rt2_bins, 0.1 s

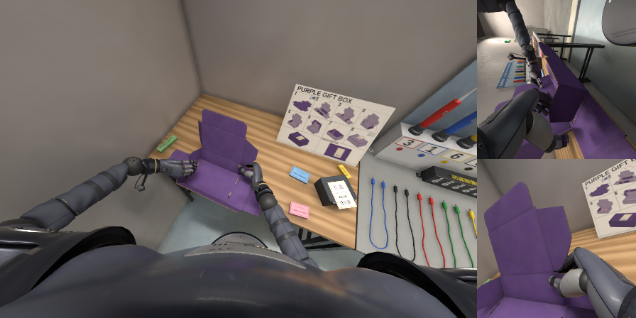R 479 28 58, 43 80 -43, 90 -39 19, 0, tips 20 44 123, 22 57 127, 5 51 125, -12 51 120, -27 48 109. L 458 279 59, 70 -26 -66, 35 94 0, 52, tips 15 -13 124, 21 -80 125, 4 -81 125, -13 -81 122, -27 -83 110. Base. Head 5 59. Camera 117 6 723, 52 4 -86, 9 -100 0

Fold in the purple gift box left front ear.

0 128 128 128 128 128 128 255 128 127 129 128 129 128 128 128 128 128 128 128 128 128 128 130 127 121 128 128 128 116 128 128 128 128 128 128 128 128 128 128 128 128 128 128 128 128 128 128 128 128
